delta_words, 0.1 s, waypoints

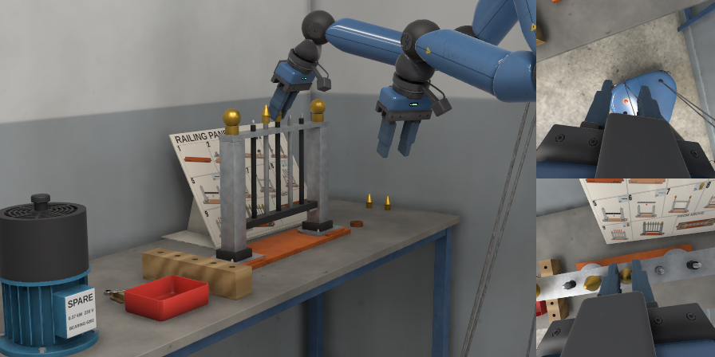R 18 158 1839, -42 86 30, 60 1 80, 19. L 242 203 1529, -16 92 35, 92 0 40, 38. Base. Camera 483, 0 17 99, 100 1 0

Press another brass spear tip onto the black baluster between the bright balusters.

R down 10 tipnear 1 tipright 1 close 19 L left 2 down 1 away 2 tipaway 0 B500500500
